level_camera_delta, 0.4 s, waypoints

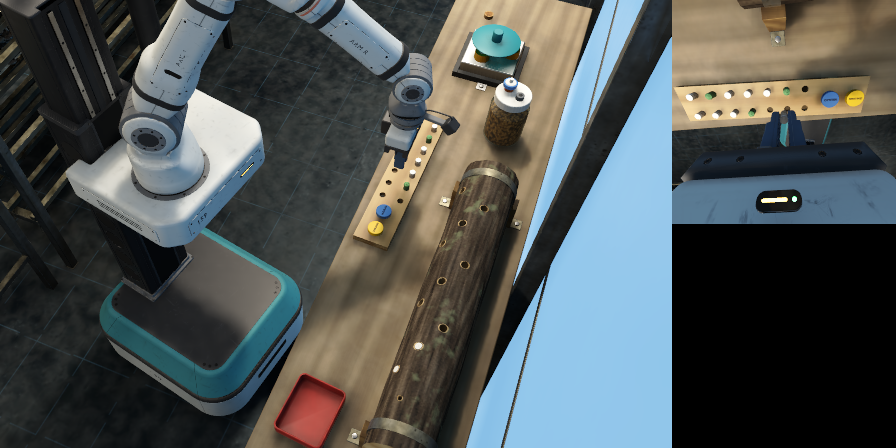R 138 1065 881, 0 100 0, -37 0 -93, 11. Base. Camera 1161, 0 83 56, 100 0 0

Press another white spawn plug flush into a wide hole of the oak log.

R518441365501501504489 B500500500
